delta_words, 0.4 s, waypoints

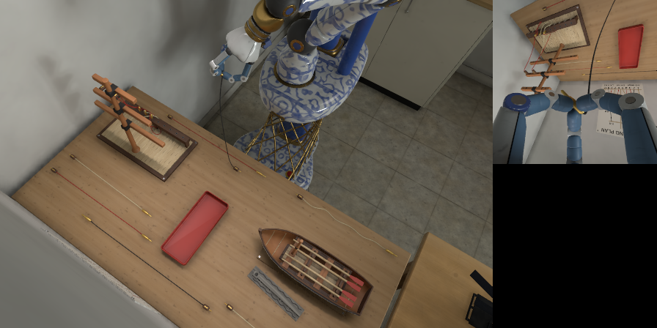R -32 698 634, -55 83 -12, 16 -3 -99, 6, tips 0 -11 131, 10 5 131, -10 5 131. Base. Camera 1152, 5 88 47, 100 -6 0

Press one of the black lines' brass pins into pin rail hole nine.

R right 1 tipaway 0 close 6t500500501i493499496m507499496 B500500500
